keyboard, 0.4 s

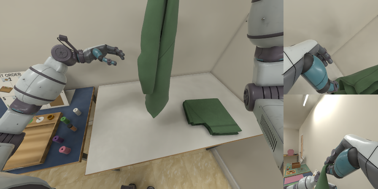R 79 -64 387, -79 57 -20, -59 -63 51, 0, tips 21 45 154, 35 61 155, 5 60 153. L -129 259 475, 91 22 -35, -36 0 -93, 61, tips 21 -17 153, 30 -97 154, 6 -99 155. Base. Camera 661, 0 76 65, 100 0 0

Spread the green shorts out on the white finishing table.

R> d1 w3 e8 L> d4 r5 s6 q2 l2
